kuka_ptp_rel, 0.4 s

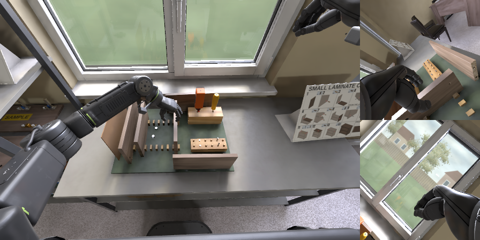R joints 72 82 -37 132 65 -63 44, 482 -278 1320, 56 9 -82, 81 14 57, 0, tips 12 37 105, 17 45 105, 3 41 105, -11 42 102, -24 44 92. L joints 60 24 -67 75 89 -66 -50, 540 25 941, 0 0 -100, 1 100 0, 40, tips 13 -13 104, 18 -65 105, 4 -66 106, -11 -67 102, -23 -68 92. Torso joints 800. Base. Head -2 52. Camera 129 -1 1463, 61 -2 -79, -3 -100 0

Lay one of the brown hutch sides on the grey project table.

R: PTP_REL {A1 0.01, A2 -0.09, A3 -0.02, A4 -0.03, A5 -0.05, A6 -0.06, A7 -0.01}
L: PTP_REL {A1 0.00, A2 -0.02, A3 0.01, A4 -0.08, A5 0.03, A6 -0.01, A7 -0.07}
L: GRIP(39.9)
SET_base({forward 3.3, left 33.6, turn_left -0.05})
